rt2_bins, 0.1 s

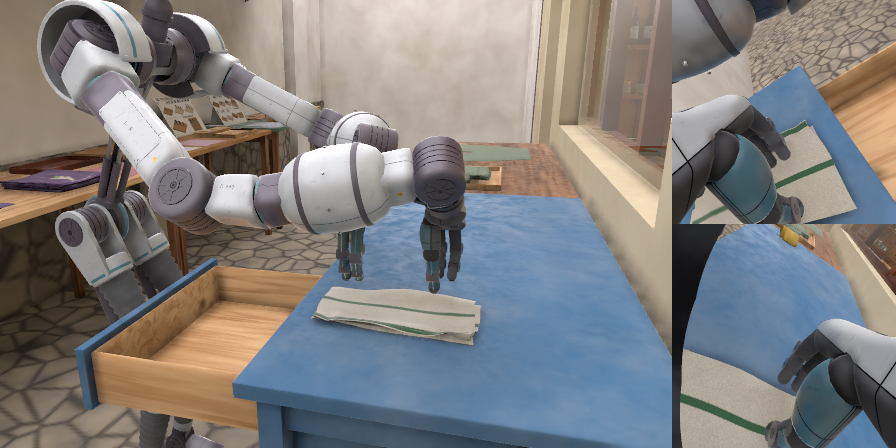R 842 -289 891, 0 0 -100, 16 99 0, 50, tips 21 23 153, 30 93 154, 6 93 154. L 673 -274 893, 0 0 -100, -6 100 0, 50, tips 22 -23 153, 30 -93 155, 6 -94 154. Base. Camera 929 -1255 1272, -27 92 -28, 96 28 -2

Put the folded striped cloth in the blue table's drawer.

0 128 128 119 128 128 128 148 128 128 128 128 128 128 128 128 128 128 128 120 128 128 128 148 128 128 128 128 128 128 128 128 128 128 128 128
